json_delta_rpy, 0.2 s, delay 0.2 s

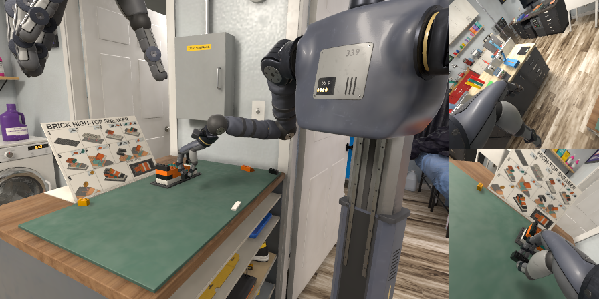R 265 -493 84, 6 -5 -100, 48 -88 7, 10, tips 15 34 124, 23 60 125, 6 59 125, -9 40 58, -21 40 52. L 606 53 398, 0 0 -100, -100 0 0, 96, tips 15 12 123, 21 -106 124, 4 -106 125, -13 -107 122, -28 -104 102. Base. Camera 651 352 371, -54 -82 -21, -84 54 2

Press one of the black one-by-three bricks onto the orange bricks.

{"right": {"position": {"x": 1.2, "y": -31.2, "z": 12.5}, "rotation": {"roll": -1.4, "pitch": -1.7, "yaw": -0.8}, "grip": 0.00, "thumb": {"thumb_x": 0.0, "thumb_y": -1.1, "thumb_z": 1.0}, "index": {"index_x": 0.0, "index_y": 1.6, "index_z": 1.1}, "little": {"little_x": -0.3, "little_y": 1.0, "little_z": -1.0}}}
